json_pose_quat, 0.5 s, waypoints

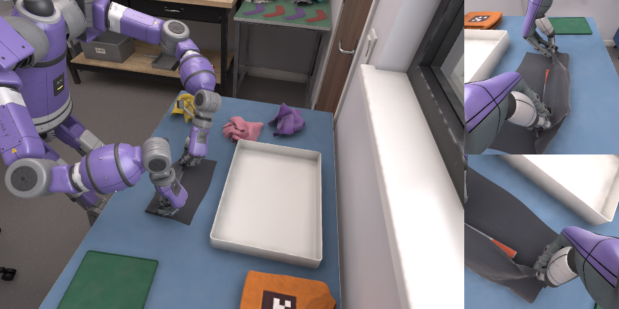R 487 -234 36, -54 0 -84, 84 0 -54, 0, tips 14 46 122, 22 55 126, 3 54 126, -13 47 122. L 480 -45 36, -48 -2 -87, -45 87 22, 0, tips 15 -38 127, 21 -52 126, 4 -50 127, -13 -47 122. Base. Camera 790 -712 762, -15 71 -69, 97 24 3
{"right": {"position": [0.487, -0.234, 0.036], "rotation": [0.199, -0.679, -0.678, 0.200], "gripper": 0.000, "thumb": [0.014, 0.046, 0.122], "index": [0.022, 0.055, 0.126], "middle": [0.003, 0.054, 0.126], "ring": [-0.013, 0.047, 0.122]}, "left": {"position": [0.480, -0.045, 0.036], "rotation": [0.245, 0.253, -0.934, -0.054], "gripper": 0.000, "thumb": [0.015, -0.038, 0.127], "index": [0.021, -0.052, 0.126], "middle": [0.004, -0.050, 0.127], "ring": [-0.013, -0.047, 0.122]}, "base": [0.000, 0.000, 0.000]}

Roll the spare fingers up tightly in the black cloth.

{"right": {"position": [0.488, -0.234, 0.028], "rotation": [0.198, -0.679, -0.678, 0.200], "thumb": [0.016, 0.053, 0.120], "index": [0.020, 0.044, 0.122], "middle": [0.004, 0.048, 0.123]}, "left": {"position": [0.482, -0.044, 0.030], "rotation": [0.244, 0.253, -0.935, -0.054], "thumb": [0.020, -0.084, 0.103], "index": [0.018, -0.027, 0.113], "middle": [0.005, -0.035, 0.119]}}
